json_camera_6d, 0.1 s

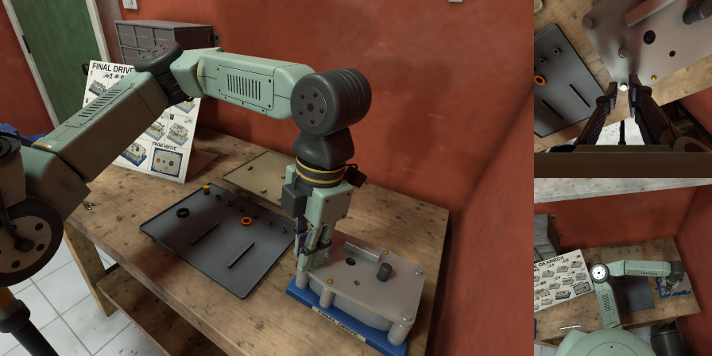R 63 121 439, -4 85 53, 47 49 -74, 17. Base. Camera 432, 4 -84 -54
{"arm": {"position": [0.063, 0.121, 0.439], "rotation": [0.881, -0.224, 0.416, 0.471, 0.486, -0.736], "gripper": 0.017}, "base": [0.000, 0.000, 0.000]}

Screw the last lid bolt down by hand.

{"arm": {"position": [0.063, 0.121, 0.439], "rotation": [0.557, -0.427, 0.712, 0.830, 0.321, -0.456], "gripper": 0.017}, "base": [0.000, 0.000, 0.000]}
